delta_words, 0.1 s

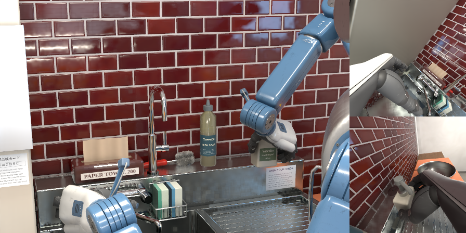R 294 466 1644, -22 70 68, 95 1 30, 69, tips 22 22 176, 30 112 178, 5 112 178, -18 111 172, -39 110 155. L -192 473 1209, 23 37 90, 96 5 -27, 136, tips 21 15 175, 30 -148 177, 6 -149 178, -18 -150 173, -40 -147 146. Camera 1529, 0 21 98, 100 2 0

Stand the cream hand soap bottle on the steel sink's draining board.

R right 22 down 31 near 23 tipnear 1 cw 10 tipright 1 close 15t501517498i500489499m500495499r500497500l500500500 L right 0 tipaway 0
